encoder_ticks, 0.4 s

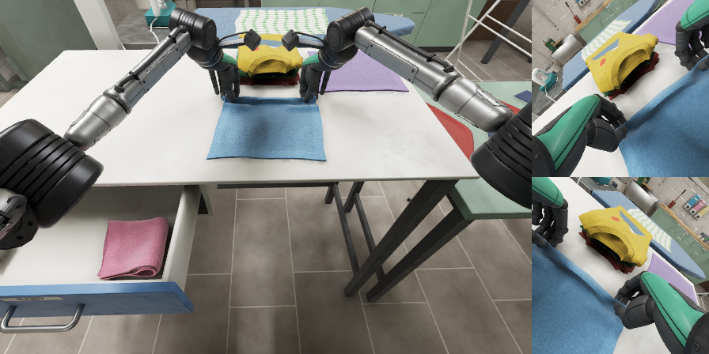R joints 84 19 -70 53 60 -61 27, 717 -107 915, -4 7 -100, 99 14 -4, 1, tips 17 45 120, 20 61 124, 4 60 124, -12 58 122, -28 60 109. L joints 77 11 -49 49 42 -67 21, 720 85 915, -5 -6 -100, -99 14 4, 0, tips 17 -44 120, 21 -61 125, 4 -58 124, -13 -57 121, -27 -59 109. Torso joints 236. Base. Head 0 42. Camera 140 0 1284, 65 0 -76, 0 -100 0
3009,2267,1246,2647,2729,1358,2351,1,17,45,120,20,61,124,4,60,124,-12,58,122,-28,60,109,2921,2170,1487,2608,2521,1285,2288,0,17,-44,120,21,-61,125,4,-58,124,-13,-57,121,-27,-59,109,236,0,0,2048,2047,2526

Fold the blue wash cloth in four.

3008,2270,1246,2651,2729,1356,2352,0,20,70,107,20,40,117,5,51,121,-12,55,122,-28,57,109,2917,2173,1487,2615,2521,1282,2291,0,20,-70,107,20,-40,117,5,-49,121,-13,-54,121,-27,-56,109,236,0,0,2048,2046,2526
